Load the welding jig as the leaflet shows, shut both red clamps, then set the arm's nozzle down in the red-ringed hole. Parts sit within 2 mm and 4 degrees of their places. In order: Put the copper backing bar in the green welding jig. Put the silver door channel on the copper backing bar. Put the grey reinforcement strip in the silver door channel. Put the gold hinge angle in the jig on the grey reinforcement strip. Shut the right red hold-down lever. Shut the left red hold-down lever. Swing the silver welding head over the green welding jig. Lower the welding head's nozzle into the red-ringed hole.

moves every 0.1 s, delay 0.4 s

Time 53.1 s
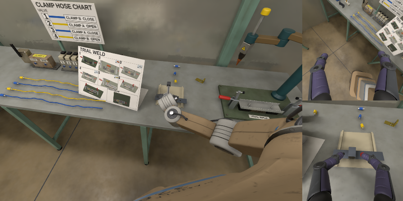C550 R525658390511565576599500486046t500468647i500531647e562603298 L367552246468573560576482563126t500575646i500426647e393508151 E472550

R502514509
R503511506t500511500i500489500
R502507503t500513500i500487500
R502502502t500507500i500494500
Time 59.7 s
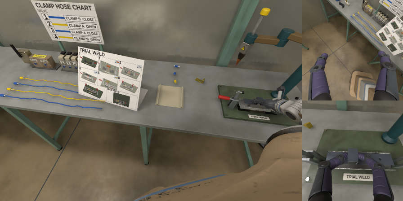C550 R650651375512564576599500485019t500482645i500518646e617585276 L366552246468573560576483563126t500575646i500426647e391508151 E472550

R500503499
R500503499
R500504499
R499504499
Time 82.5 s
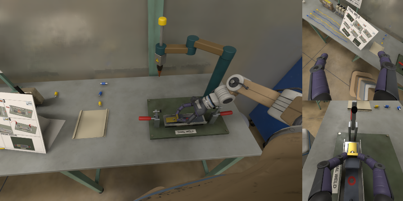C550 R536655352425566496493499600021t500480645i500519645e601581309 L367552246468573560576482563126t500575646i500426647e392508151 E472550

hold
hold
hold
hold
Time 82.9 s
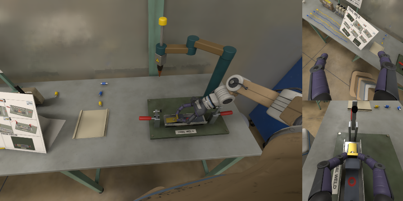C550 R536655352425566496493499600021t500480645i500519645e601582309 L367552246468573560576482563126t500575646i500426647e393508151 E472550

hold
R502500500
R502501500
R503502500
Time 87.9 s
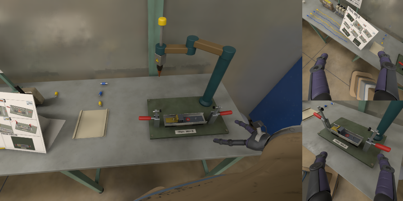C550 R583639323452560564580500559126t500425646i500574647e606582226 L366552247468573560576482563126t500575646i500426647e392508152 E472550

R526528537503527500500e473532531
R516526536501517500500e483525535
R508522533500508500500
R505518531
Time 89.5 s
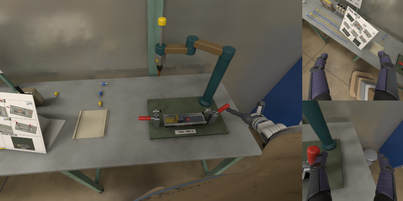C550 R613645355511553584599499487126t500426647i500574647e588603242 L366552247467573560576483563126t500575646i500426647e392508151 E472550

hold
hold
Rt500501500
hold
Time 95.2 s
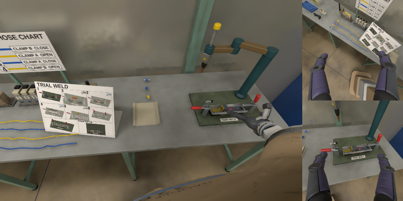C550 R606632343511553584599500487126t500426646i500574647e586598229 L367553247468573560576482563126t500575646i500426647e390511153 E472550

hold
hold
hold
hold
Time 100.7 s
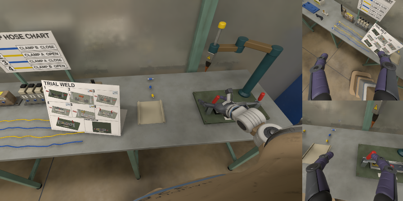C550 R576633366485551585598500517096t500443646i500556647e582607251 L366552247468573560576482563126t500575646i500426647e389511153 E472550

R510457537502507500500t500508500i500488500
R510458538501506500500t500508500i500488500
R510459539501506500500t500508500i500488500
R510461540501506500500t500509500i500487500
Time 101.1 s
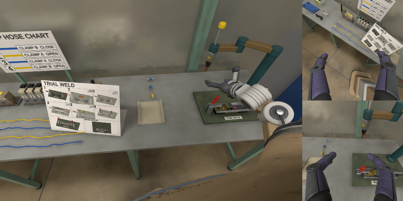C550 R581615378494549587600500507076t500450646i500543647e588607264 L366552247468573560576482563126t500575646i500426647e389511152 E472550

R509463540502506500500t500512500i500487500
R509463540502506500500t500512500i500487500
R508464541502506500500t500512500i500488500
R508466542502506500500t500512500i500494500e506468538
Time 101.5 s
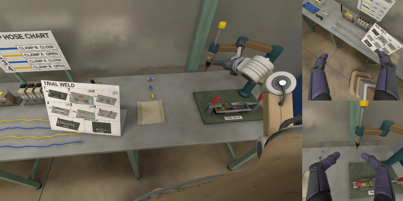C550 R585598395502547588600500498052t500460646i500529647e591602285 L366552247468573560576482563126t500575646i500426647e389512152 E472550

R509467544502507499500t500512500i500495500e507464536
R509470544502507499500t500509500i500498499e504462534
R509472546502507500500t500504498i500490496e498459534
R509476548502508500500t500505500i500499500
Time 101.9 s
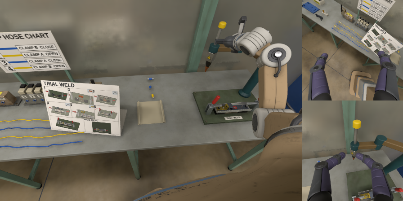C550 R588584412509546588599501489022t500475646i500514647e591593304 L366552246468573560576482563126t500575646i500426647e389512152 E472550

R509480549503508499500t500506498i500491497
R509490546503508499500t500513495i500483492
R509499539503508499500t500500501i500504501
R507503528503506499500t500498502
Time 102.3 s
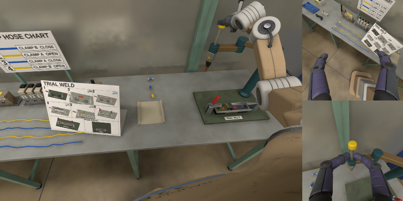C550 R592572432519545588598500479006t500485645i500508645e592577319 L366552246468573560576483563126t500575646i500426647e389512151 E472550

R504504515502503498500
R501504507
R499502502
R499501499
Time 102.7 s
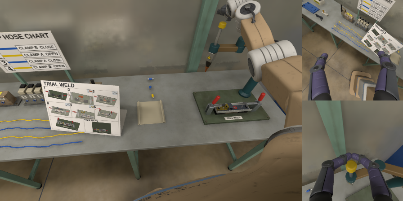C550 R596570448528543586595501469000t500490644i500504644e582559331 L367552246468573560576483563126t500575646i500426647e389512151 E472550

hold
hold
hold
hold
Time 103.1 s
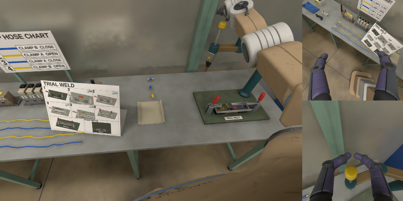C550 R598571454531541586594500466006t500489646i500511646e575549335 L367552246468573560576483563126t500575646i500426647e389512151 E472550

R500498497
R499504499
R500509499e486481504
Re490486502
R501501496
R501498496
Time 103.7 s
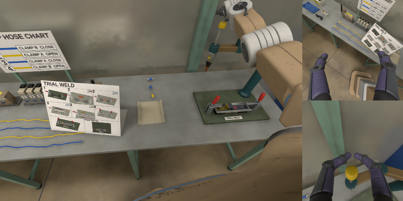C550 R598572454531541586594500466006t500489646i500511646e575549335 L367552246468573560576483563126t500575646i500426647e389512151 E472550

hold
hold
R501498496500501500500
R504498496 B500501502
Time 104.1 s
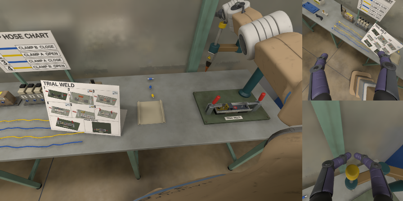C550 R598574454531541586594500466006t500489646i500511646e571544336 L367552246468573560576483563126t500575646i500426647e389512151 E472550

R507498495 B501502503
R508499494 B501502504
R506498494501501500500 B501502504
R505498495
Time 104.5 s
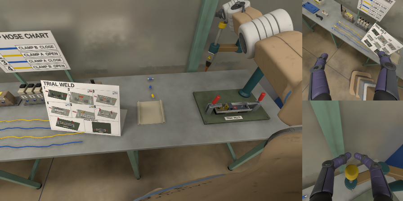C550 R598574454531541586594500466006t500489646i500511646e570543336 L367552246468573560576483563126t500575646i500426647e389512151 E472550

hold
hold
hold
hold
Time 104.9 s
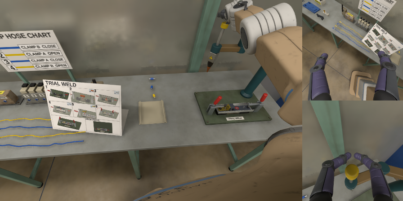C550 R600575453532541586594500465006t500489646i500511646e570539337 L367552246468573560576483563126t500575646i500426647e389512151 E472550

hold
hold
hold
R499501499501499500500
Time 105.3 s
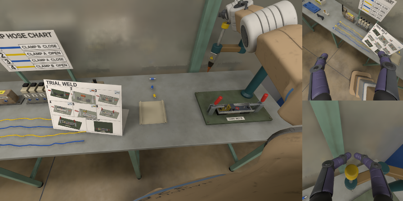C550 R602574453532540586594500465006t500489646i500511646e570539337 L367552246468573560576482563126t500575646i500426647e389512151 E472550

R499503501502497501500
R500504501502495500500e517528494
R500501499503495500500
R501499496504495499500
R500496494504495498500
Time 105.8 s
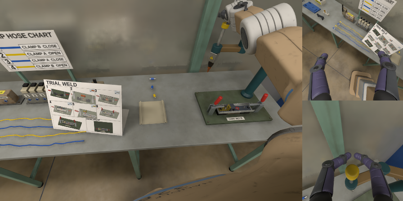C550 R601575454532540586594500465006t500489646i500511646e570540337 L367552246468573560576482563126t500575646i500426647e389512151 E472550

R500495493503496498500
hold
hold
R499497498500499500500
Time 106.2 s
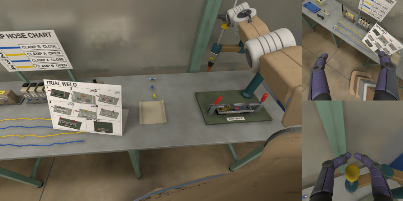C550 R601576454527537589596501471006t500489646i500511646e578552334 L367552246468573560576483563126t500575646i500426647e389512151 E472550

hold
hold
R499507497
R498515496501500501500
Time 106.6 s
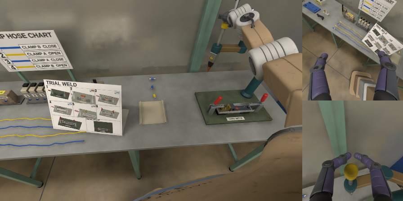C550 R601575453524534591597500474006t500489646i500511646e582557332 L367552246468573560576483563126t500575646i500426647e389512151 E472550

R498517494
R499514492
R500509484500498500500
R502503476499496500500
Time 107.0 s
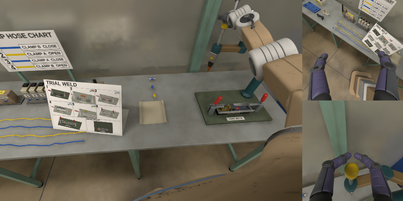C550 R600577453524534591597500475006t500489646i500511646e582558331 L367552246468573560576483563126t500575646i500426647e389512151 E472550

R507499468498495500500t500502499
R512498462498494500500t500503499
R518499458498493501500t500505498e542510468
R524499457497492501500t500508497
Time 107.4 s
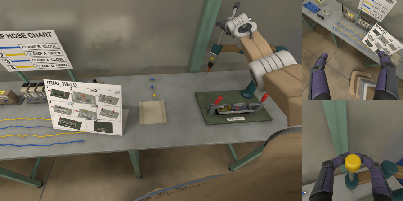C550 R600583449522534591597501477008t500486647i500511647e586564328 L367552246468574560576482563126t500575646i500426647e390512151 E472550

R532499457497491500500t500509497
R536498460497491500500i500495498
R538499462497491500500t500510496i500488495
R536499462498491501500t500502500i500500501
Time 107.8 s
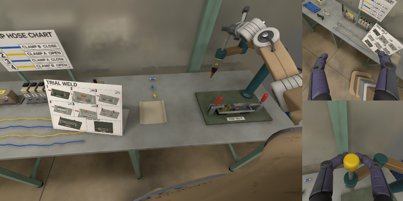C550 R603582434514537592599500485013t500482648i500511647e601573316 L367552246468574560576482563126t500575646i500426647e390512151 E472550

R534499462499492501500i500504502
R530499462499493500500t500499501i500506502
R527499464499493500500i500503500
R523499467500494500500i500501500
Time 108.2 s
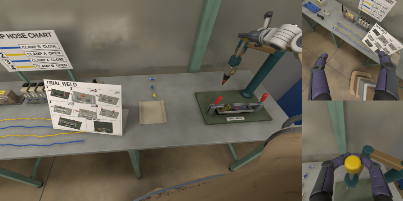C550 R616582418502540592600500498001t500489645i500506645e615572302 L367552246468573560576482563126t500575646i500426647e389512152 E472550

R518499471500495500500e508499482
R515499474499496500500i500499500
R512499477499496500500t500502499i500498499
R509499479500497500500
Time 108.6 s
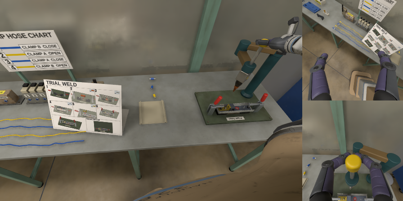C550 R627582404493540591600500508008t500487647i500512647e621573291 L366552246468573560576482563126t500575646i500426647e389511152 E472550

R506499481500497500500i500497499
R505498484i500495498
R504498488500499500500
R501498492500499500500t500499500i500495498
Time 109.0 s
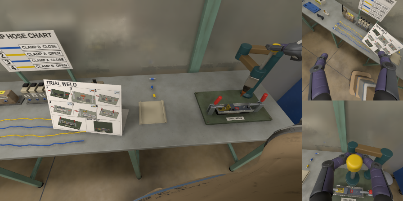C550 R633583394487540591599500514008t500488646i500514647e623573284 L366552247468573560576483563126t500575646i500426647e388511152 E472550

Ri500494498
hold
hold
Rt500488500i500509499
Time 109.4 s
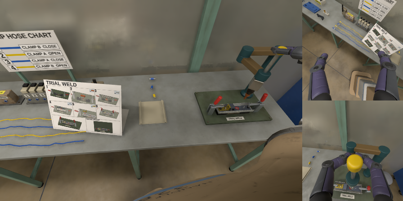C550 R635583390485540590599500516007t500489646i500513647e624573281 L366552247468573560576483563126t500575646i500426647e388511152 E472550

R500496498t500476500i500525499
Rt500473500i500535498
R500497497t500499500i500508500
R502498492t500502500i500501500
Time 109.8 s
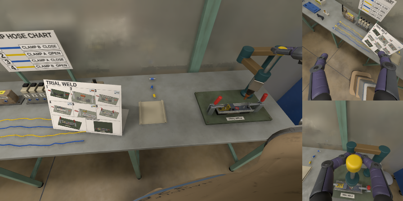C550 R635583389485540590599500517007t500487646i500512647e624573281 L366552246468573560576483563126t500575646i500426647e388511152 E472550

R505498487i500493501
R505498485
R505498487
R503498492
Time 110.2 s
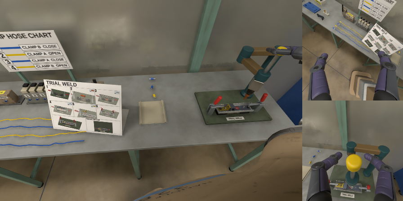C550 R635582389485540590599500517051t500468646i500535646e624573281 L366552247468573560576483563126t500575646i500426647e388511152 E472550

hold
hold
Rt500506500i500494500
Rt500512500i500488500
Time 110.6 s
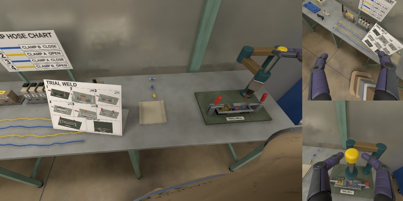C550 R637582384485540590599500516046t500469646i500531647e624574278 L366552247468573560576483563126t500575646i500426647e388511152 E472550

Rt500512500i500488500
Rt500501499i500498499
Rt500503498i500494497
R500499499t500508496i500486494
Rt500511496i500484494
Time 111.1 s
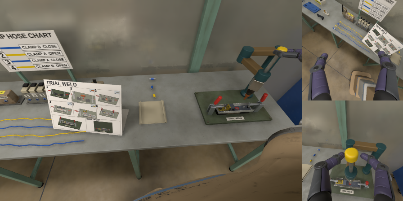C550 R637582383485540590599500517036t500473646i500526647e624574277 L366552247468573560576483563126t500575646i500426647e388511152 E472550

Rt500513496i500482494
Rt500513496
Rt500513496
hold
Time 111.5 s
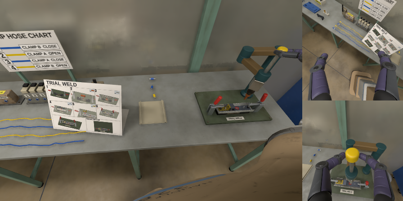C550 R637582383485540590599500517030t500476646i500523646e624574277 L366552247468573560576483563126t500575646i500426647e388511152 E472550

hold
hold
R499498498
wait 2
R497507497
R496517497
R495526497
R496528497
R497531497
R497532498
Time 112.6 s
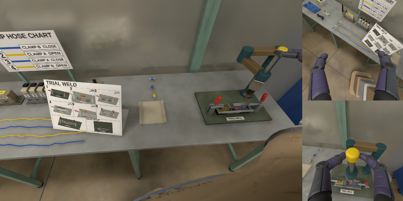C550 R637582383485540590599500517029t500477645i500522646e624575277 L366552247468573560576483563126t500575646i500426647e388511152 E472550

R498527498
R498520498
R499514498
R499511498
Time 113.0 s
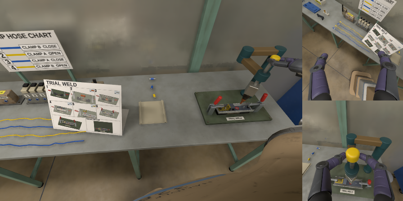C550 R636594383485540591599500516029t500477645i500523646e621580275 L366552247468573560576483563126t500575646i500426647e388511152 E472550

R499508498
R499506498
hold
hold
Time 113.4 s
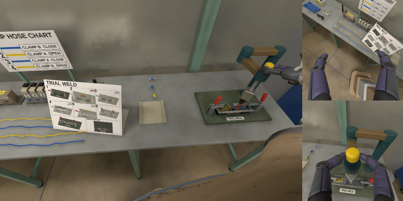C550 R636602383485540591599500516029t500477645i500523646e619583275 L366552247468573560576483563126t500575646i500426647e388511152 E472550

hold
R499503498t500506498i500491497
R499503497t500501500i500499500
Rt500498500i500502500
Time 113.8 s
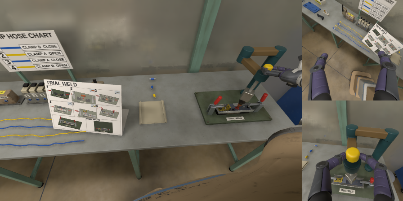C550 R636604383485539591599500516029t500477645i500523646e618584275 L366552247468573560576482563126t500575646i500426647e389511152 E472550

R500500496t500495500i500503500
R501495489t500489500i500510500
R503489478t500483500i500517500
R505484466t500487500i500514500
R506480458i500508500e504497468
R506480458
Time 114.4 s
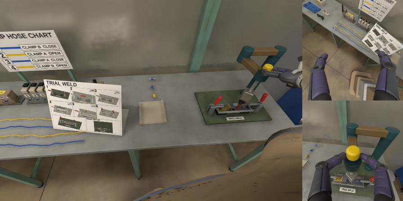C550 R636605382485540590599500516034t500475646i500526646e618584274 L366552247468573560576483563126t500575646i500426647e388511152 E472550

R505482464
R504487474
R503492484
R502495492
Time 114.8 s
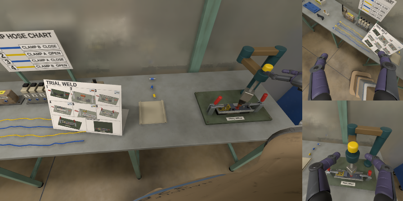C550 R638599370485540590599500516064t500459646i500540646e619584264 L366552247468573560576483563126t500575646i500426647e388511152 E472550

R500497495
hold
hold
hold
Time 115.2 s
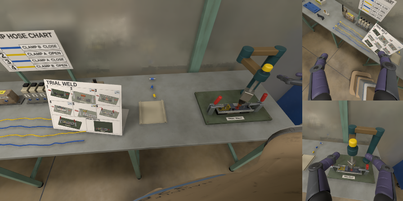C550 R640594359485540590599500516065t500459646i500541646e619583257 L366552247468573560576483563126t500575646i500426647e388511153 E472550

hold
hold
R500499501
hold
hold
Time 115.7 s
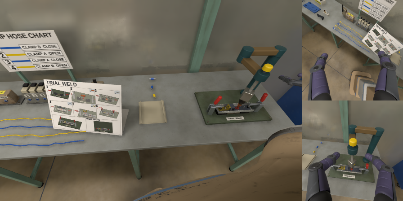C550 R640594358485540590599500517065t500459646i500541646e619583255 L366552247468573560576483563126t500575646i500426647e388511152 E472550

hold
hold
hold
hold
hold
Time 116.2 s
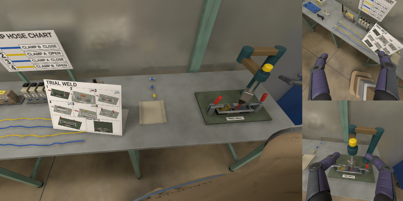C550 R640594358485540590599500517065t500459646i500541646e619582256 L366552247468573560576483563126t500575646i500426647e388511152 E472550

hold
hold
hold
hold
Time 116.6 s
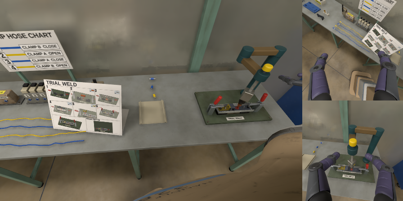C550 R640594358485540590599500517065t500459646i500541646e619582256 L366552247468573560576483563126t500575646i500426647e388511152 E472550

hold
hold
hold
hold
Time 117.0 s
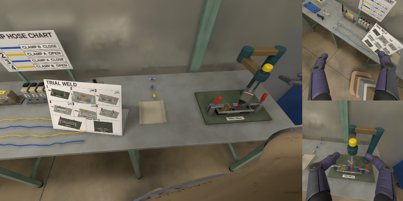C550 R640594358485540590599500517065t500459646i500541646e619582256 L366552247468573560576483563126t500575646i500426647e388511152 E472550

done
